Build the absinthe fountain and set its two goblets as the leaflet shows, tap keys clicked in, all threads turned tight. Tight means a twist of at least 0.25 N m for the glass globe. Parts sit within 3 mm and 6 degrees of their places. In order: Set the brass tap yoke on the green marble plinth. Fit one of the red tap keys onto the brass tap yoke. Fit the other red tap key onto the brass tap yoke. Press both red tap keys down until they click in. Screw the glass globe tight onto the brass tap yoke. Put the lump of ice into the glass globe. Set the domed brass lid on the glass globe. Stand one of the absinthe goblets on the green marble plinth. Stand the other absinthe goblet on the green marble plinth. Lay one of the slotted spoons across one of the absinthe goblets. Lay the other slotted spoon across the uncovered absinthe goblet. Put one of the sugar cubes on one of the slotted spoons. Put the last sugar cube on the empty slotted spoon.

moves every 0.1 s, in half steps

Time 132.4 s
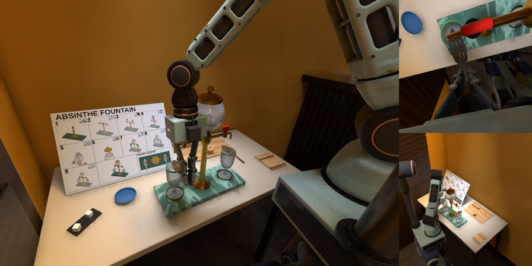C527 R494588354507599488586500550009e550455356

R479502533
R487504522
R492506511
R495506503
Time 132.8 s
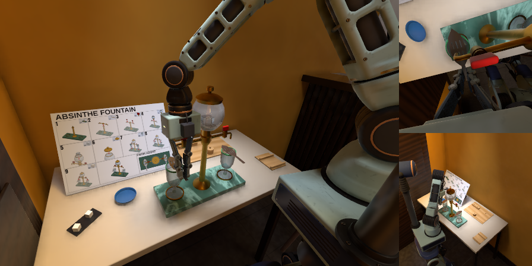C527 R490589359507599488586500550009e548458359

R498508502
R500510500
R500510500
hold
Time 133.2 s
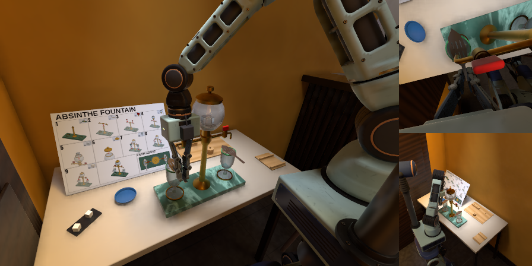C527 R490591359507599488586500550009e547459359

R500502500
hold
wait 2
R500500500500500498515
hold
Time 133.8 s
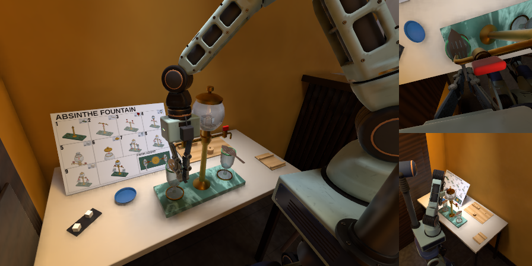C527 R490591359507599488586500550009e547459359

hold
hold
hold
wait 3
R502492498
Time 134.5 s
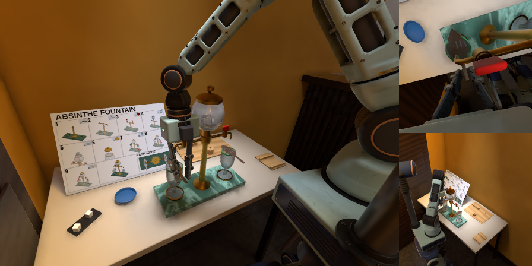C527 R490591359508599488586499550024e546459359

R501484494500498502500
R490472488504492503500
R472464484506486503504
R448468480509476505500
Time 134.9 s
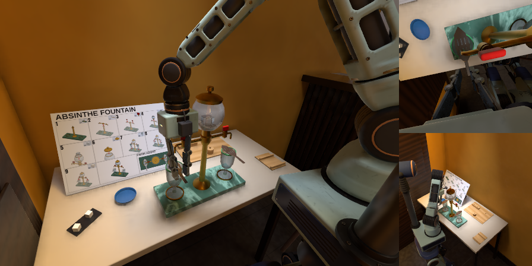C527 R488586357507599491584500555024e548457356

R430480480511468510507
R416504478512464512500
R408524478514462512503
R404540478512462514500
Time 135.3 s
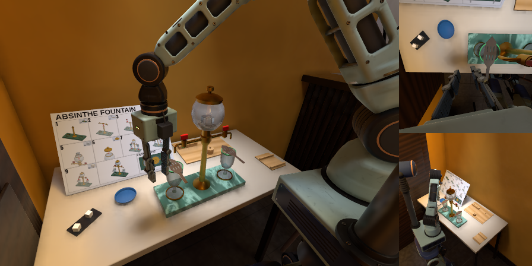C527 R473585353501600499569500572033e540461352

R406546476510462516503
R408548476510464516500
R406548476510464518500
R408550476508464517500
